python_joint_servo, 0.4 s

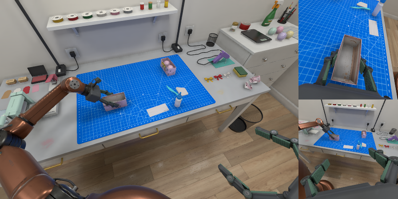R joints 64 65 14 131 -78 89 5, 443 -132 1113, 50 70 -50, 86 -43 26, 138. L joints 4 81 10 91 -68 63 -52, 599 468 800, 46 -47 -75, -71 -70 0, 65. Torso joints 200. Camera 222 33 1488, 55 27 -79, 44 -90 0
right.servo_j([1.116, 1.135, 0.249, 2.287, -1.362, 1.549, 0.079])
right.gripper.move(0.138)
left.servo_j([0.072, 1.419, 0.177, 1.585, -1.180, 1.104, -0.909])
left.gripper.move(0.065)
torso.move(0.200)

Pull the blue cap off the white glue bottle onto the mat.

left.servo_j([0.068, 1.419, 0.180, 1.589, -1.184, 1.097, -0.899])
left.gripper.move(0.088)
